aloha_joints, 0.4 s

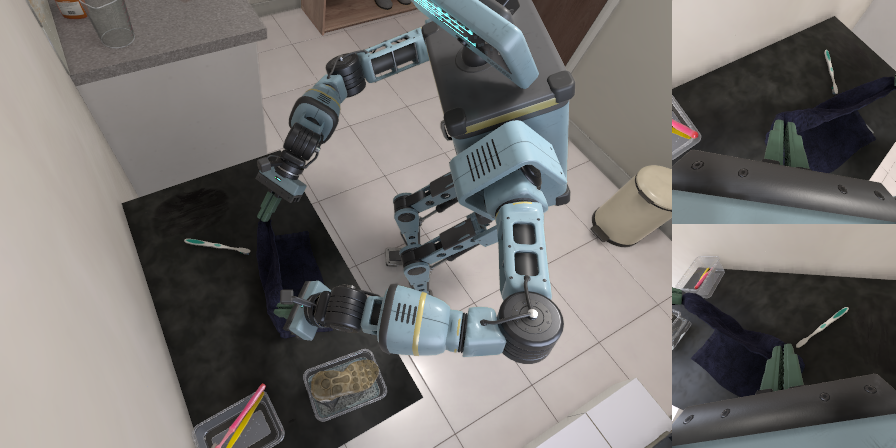R joints 99 -6 -74 69 -133 58 24, 601 204 895, 45 53 -71, 77 -64 1, 3. L joints -27 99 41 102 -80 34 -10, 555 452 896, 60 -28 -75, -42 -91 1, 4. Torso joints 380. Camera 518 773 1796, -9 -51 -85, -100 5 7
[-0.466, 1.724, 0.722, 1.788, -1.405, 0.589, -0.181, 0.04, 1.728, -0.111, -1.286, 1.210, -2.317, 1.011, 0.425, 0.03, 0.380]

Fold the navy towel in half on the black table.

[-0.483, 1.784, 0.739, 1.715, -1.311, 0.569, -0.245, 0.00, 1.759, -0.144, -1.262, 1.110, -2.274, 0.975, 0.356, 0.00, 0.380]
